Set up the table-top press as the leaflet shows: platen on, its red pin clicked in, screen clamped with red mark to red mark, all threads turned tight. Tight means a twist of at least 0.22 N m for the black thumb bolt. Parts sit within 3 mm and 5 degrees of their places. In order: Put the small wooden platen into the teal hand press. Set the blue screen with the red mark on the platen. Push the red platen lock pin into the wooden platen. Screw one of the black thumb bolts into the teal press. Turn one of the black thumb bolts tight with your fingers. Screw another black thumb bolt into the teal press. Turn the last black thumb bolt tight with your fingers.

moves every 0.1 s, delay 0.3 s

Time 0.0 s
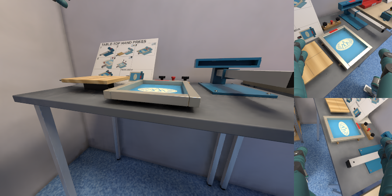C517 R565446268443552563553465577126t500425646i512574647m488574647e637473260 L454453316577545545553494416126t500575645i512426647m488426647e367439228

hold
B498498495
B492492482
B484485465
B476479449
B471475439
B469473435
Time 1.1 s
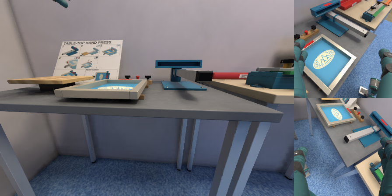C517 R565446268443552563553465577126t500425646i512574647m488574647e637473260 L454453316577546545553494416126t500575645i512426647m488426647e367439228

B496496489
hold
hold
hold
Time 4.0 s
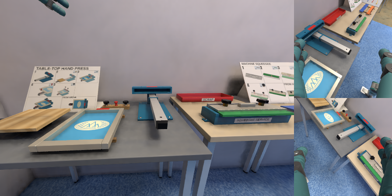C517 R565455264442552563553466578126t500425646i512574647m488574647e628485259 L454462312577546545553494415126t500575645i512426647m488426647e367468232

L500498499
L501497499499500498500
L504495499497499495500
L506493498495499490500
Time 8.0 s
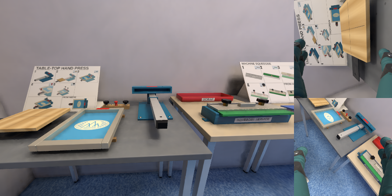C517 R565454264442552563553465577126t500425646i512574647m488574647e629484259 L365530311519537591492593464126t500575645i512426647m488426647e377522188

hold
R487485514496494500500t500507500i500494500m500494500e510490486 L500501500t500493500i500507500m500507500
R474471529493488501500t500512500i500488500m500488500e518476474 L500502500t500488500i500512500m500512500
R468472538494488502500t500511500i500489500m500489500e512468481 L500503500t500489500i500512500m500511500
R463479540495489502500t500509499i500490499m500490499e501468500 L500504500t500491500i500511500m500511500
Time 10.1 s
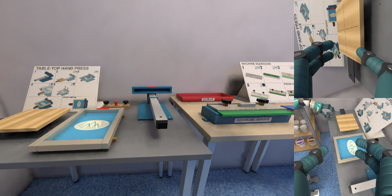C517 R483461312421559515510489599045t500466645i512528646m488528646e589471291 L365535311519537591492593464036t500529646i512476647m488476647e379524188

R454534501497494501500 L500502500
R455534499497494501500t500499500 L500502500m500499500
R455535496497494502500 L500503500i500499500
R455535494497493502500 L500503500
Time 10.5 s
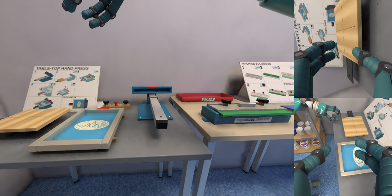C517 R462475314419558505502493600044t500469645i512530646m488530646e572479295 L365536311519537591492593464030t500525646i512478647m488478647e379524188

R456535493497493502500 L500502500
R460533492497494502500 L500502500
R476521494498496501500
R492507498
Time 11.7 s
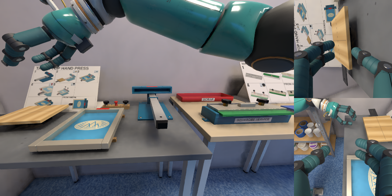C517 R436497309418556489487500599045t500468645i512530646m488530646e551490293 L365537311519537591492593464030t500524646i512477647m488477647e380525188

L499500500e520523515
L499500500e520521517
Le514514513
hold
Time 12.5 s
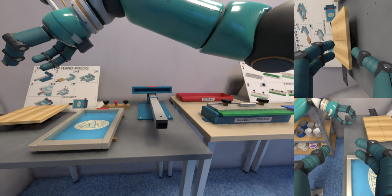C517 R436496309418556489487500599045t500468645i512530646m488530646e551490293 L365537311519537591492593464030t500524646i512477647m488477647e390537196

B507503500
B518508499
B528513498
B528513498
B517508499
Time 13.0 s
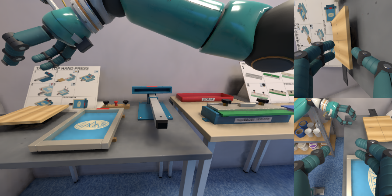C517 R436496309418556490487500599045t500468645i512530646m488530646e550490295 L365537311519537591492593464030t500524646i512477647m488477647e389537198

hold
hold
hold
hold
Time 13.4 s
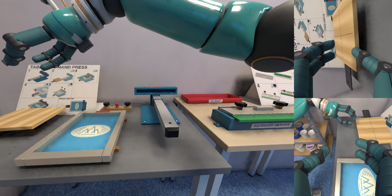C517 R436497309418556489487501599045t500468645i512530646m488530646e552489292 L365538311519538591493593463030t500524646i512477647m488477647e391537195

hold
hold
hold
hold
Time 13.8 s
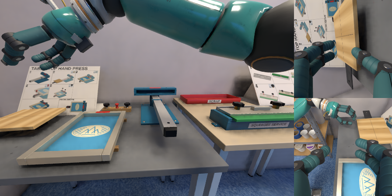C517 R436496309418556489487500599045t500468645i512530646m488530646e551490293 L365537311519537591492593463030t500524646i512477647m488477647e390537196

hold
L496510502
L493519503500499500500
L491522503500498500500
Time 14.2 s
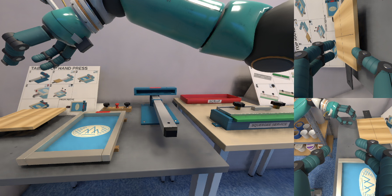C517 R436496309418556489487500599045t500468645i512530646m488530646e551490293 L365537311519537591492593463030t500524646i512477647m488477647e390537196

L491522503
L492519506
L493515510500502500500
L495509517500505500500
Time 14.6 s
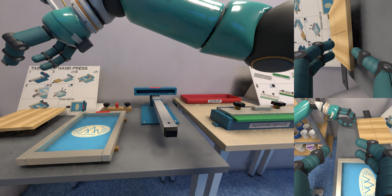C517 R436496309418556489487500599045t500468645i512530646m488530646e551490293 L362545312518537591493593463030t500524646i512477647m488477647e392539198

L497503522500508500500
L498500524499510501500
L498499523499509501500t500499500i500501500
L498499520500508500500t500495498i500504499m500503499
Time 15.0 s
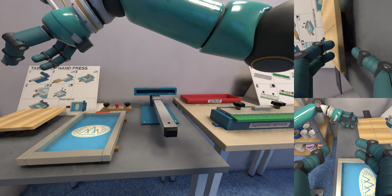C517 R436496309418556489487500599045t500468645i512530646m488530646e551490293 L360550317523537590491593464030t500524646i512477647m488477647e390537207

L499500518500507500500t500498500i500503500m500502500
L498500515500506500500t500495499i500504499m500504499
L499500512499505500500t500500501i500500501m500501500
L499500507i500499500
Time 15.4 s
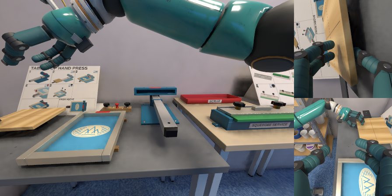C517 R436496309418556489487500599045t500468645i512530646m488530646e551490293 L359550327534537586486593466026t500522645i512479646m488478646e386531220

Li500499500
Lt500501500
hold
Lt500495500i500504500m500503501
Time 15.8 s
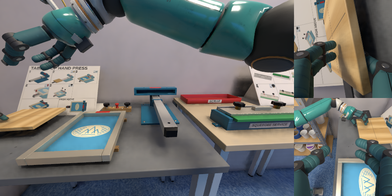C517 R436496309418556489487500599045t500468645i512530646m488530646e551490293 L359550331539538584484593466024t500521646i512480647m488480646e385528226

Lm500504501
Lt500495500i500505500m500504500
Lt500500499i500505500m500506500
Lt500500499i500505500m500506499
Li500505500m500505500
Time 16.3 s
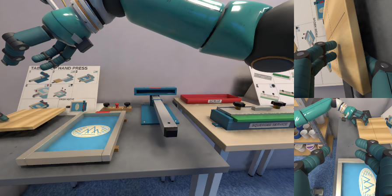C517 R436496309418556489487500599045t500468645i512530646m488530646e551490293 L359550331539538584484593466019t500518646i512483646m488482647e385528226

Li500505500m500505500
L500500500t500494498i500504498m500504498
Lt500482493i500512495m500512495
Lt500472486i500519490m500520490
Lt500470484i500522489m500522489
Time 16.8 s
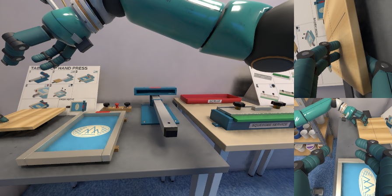C517 R436496309418556489487500599045t500468645i512530646m488530646e551490293 L359550331539538584484593466013t500518645i512488646m488488646e385528226

Li500523488m500523488e494495496
L500500500t500471484i500523489e488490491
Le485488489
L501501499e486487490
L501501499500501500500e486485492
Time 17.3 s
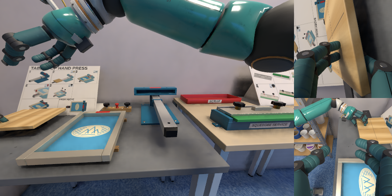C517 R436496309418556489487500599045t500468645i512530646m488530646e551490293 L359550331539537584484593466010t500516645i512489646m488489646e383526224

Le487484494
L500499499501500499500e489487493
L501487496507500497500
L501474493513500494500
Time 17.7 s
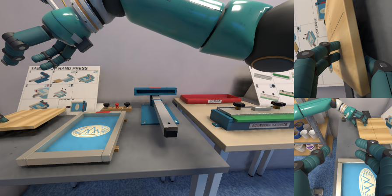C517 R436497309418556489487500599045t500468645i512530646m488530646e551490293 L359550331540536584485593467010t500516645i512489646m488489646e377520220

L501468492516500492500m500520490
L501468491516499493500
L501472491513494495500t500475486i500524487m500522488
L503475491509489496500t500477488i500526486m500525486
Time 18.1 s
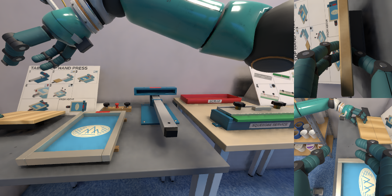C517 R436496309418556489487500599045t500468645i512530646m488530646e551490293 L359542329541519589492598482008t500514643i512489647m488490646e378522216

L505479490505485498500e504510463
L505482489503483499500e501503461
L506484489502481500500e498497463
L506483490502481500500e491485467
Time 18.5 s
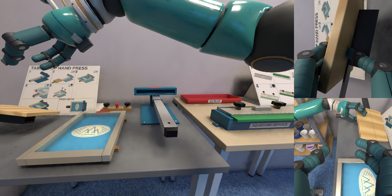C517 R436496309418556489487500599045t500468645i512530646m488530646e551489293 L360531325528506596498600494007t500512642i512488647m488488647e380527203

L506484490503482500500t500478489i500526485e479466473
L506483491504483499500e469443483
L506484491503483499500e470436497
L505483490502481500500
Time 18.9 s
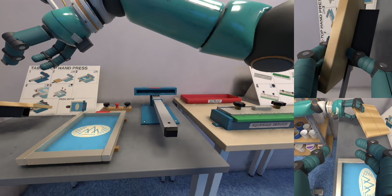C517 R436496309418556489487500599045t500468645i512530646m488530646e551489293 L361525320500505600499600495007t500512642i512488647m488488647e375518189

L504485490502480500500
L503483491503481501500
L503482491503481501500t500478490m500526485
L503482491502480501500
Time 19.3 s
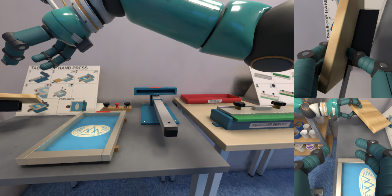C517 R436496309418556489487500599045t500468645i512530646m488530646e551489293 L363519316473504596500600496007t500512642i512488647m488488647e364493190

L504482492502480501500e505524514
L504481493503481501500
L503481493503481501500
L503482492503481501500
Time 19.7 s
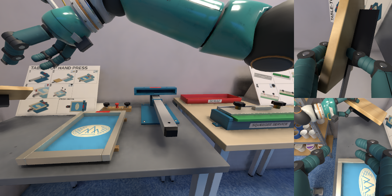C517 R436496309418556489487500599045t500468645i512530646m488530646e551489293 L364513312447503584501600496008t500513642i512488647m488488647e365496196

L504484491503481502500
L505486490504482503500t500479491i500527485e516532526
L507491486505483505500e520537519
L509498481506485507500e523537510
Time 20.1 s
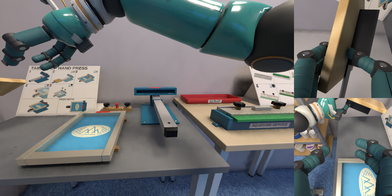C517 R436496309418556489487500599045t500468645i512530646m488530646e551490293 L366507307425502566501600498008t500513643i512488647m488488647e368507206

L511506476507487510500e524538498
L513513472508489513500e527539487
L515519469508491515500e532541477
L517517468509492516500e536539472
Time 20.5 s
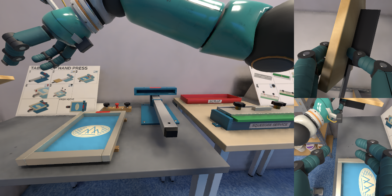C517 R436496309418556489487500599045t500468645i512530646m488530646e551489293 L369506299413491548492600504008t500514643i512489647m488489647e378523211

L520520470508492514500e538535472
L524519473507493512500e535527478
L528518476505495509500e536523481
L531519479503496507500e535520485
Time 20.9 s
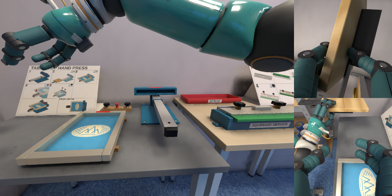C517 R436496309418556489487500599045t500468645i512530646m488530646e551489293 L377515286411470535471595510008t500514643i512489647m488489647e393539200

L534517482502496504500i500526484m500526484e539519487
L536517484e540517489
L537517485501498502500e543515487
L536516486501497502500e538511490
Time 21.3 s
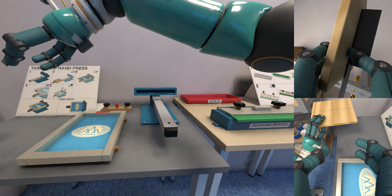C517 R436496309418556489487500599045t500468645i512530646m488530646e551490293 L391524276412461528463592512008t500514643i512489647m488489647e409549193

L523509491
L508502497
hold
hold
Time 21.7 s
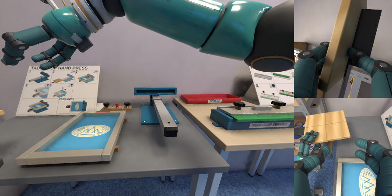C517 R436496309418556489487500599045t500468645i512530646m488530646e551489293 L405530271412460525462592511008t500514643i512489647m488489647e424554189

L500498500501500502500
hold
hold
B500497499
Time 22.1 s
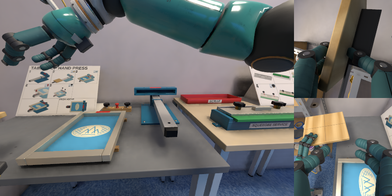C517 R436496309418556489487500599045t500468645i512530646m488530646e551490293 L405530271412460525461592511008t500514643i512489647m488489647e424554189

B499494499
B499491498
Lt500479491m500527483 B499489497
B498486496
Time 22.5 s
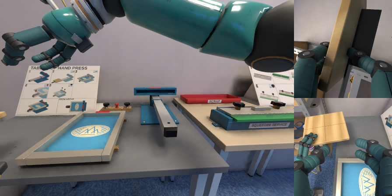C517 R436496309418556489487500599045t500468645i512530646m488530646e551490293 L405531271412460525461592511008t500514643i512489647m488489647e425553189

B498483495
B498480494
L501498500501500502500 B498477494
B497475494
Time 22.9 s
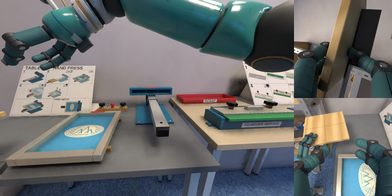C517 R436496309418556489487500599045t500468645i512530646m488530646e551490293 L405531271412460525461592511008t500514643i512489647m488489647e425553189

B497473493
B497471492
B497469492
B496466491
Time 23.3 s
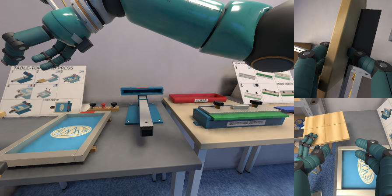C517 R436496309418556489487500599045t500468645i512530646m488530646e551490293 L405531271412459525461591511008t500514643i512489647m488489647e424553189

B496465491
B496464490
B496463490
Lt500480492i500527483 B496462490
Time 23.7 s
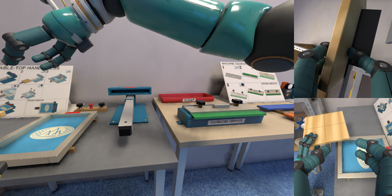C517 R436496309418556489487500599045t500468645i512530646m488530646e551490293 L405530271412459525461591511008t500514643i512489647m488489647e424553189

B496461490
B496461489
B496460489
B496460489
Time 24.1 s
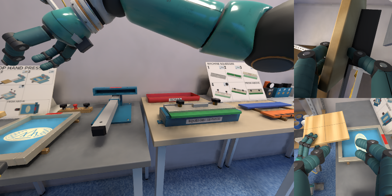C517 R436496309418556489487500599045t500468645i512530646m488530646e551490293 L405530271412459525461591511008t500514644i512489647m488489647e424553189

B496461490
B495462490
B495462490
B496463490
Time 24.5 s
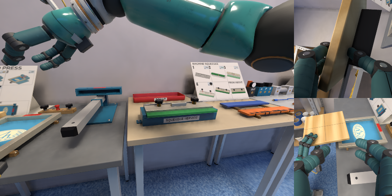C517 R436496309418556489487500599045t500468645i512530646m488530646e551490293 L405530271412459525461591511008t500514644i512489646m488489647e424553189

B497464490
B497466491
L499499500 B496467491
B496469492
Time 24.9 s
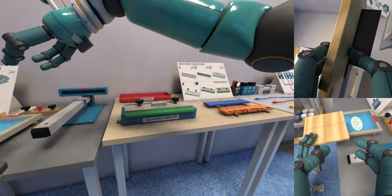C517 R436496309418556489487500599045t500468645i512530646m488530646e551490293 L405530271412459524461591511008t500514644i512489646m488489647e424553189

B497471492
B497473493
B497475493
B498477494
